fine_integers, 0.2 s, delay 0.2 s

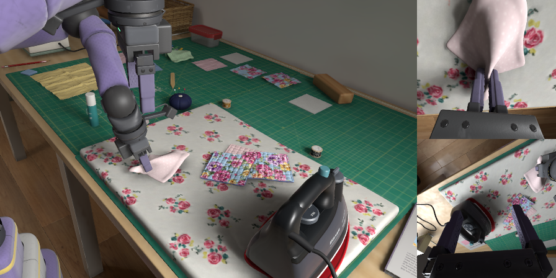R 340 -197 330, 0 0 -100, 0 100 0, 68. L 378 1 48, 26 4 -97, 15 -99 0, 6. Camera 260 -617 530, 34 77 -55, 93 -37 5
33955,-19748,32982,-7,-31396,-22,6800,37826,112,4758,-30825,-2250,-4091,632

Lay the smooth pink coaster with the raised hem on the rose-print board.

33965,-19661,32990,-7,-31408,-11,6800,36364,-1300,3795,-30891,-2280,-4012,595
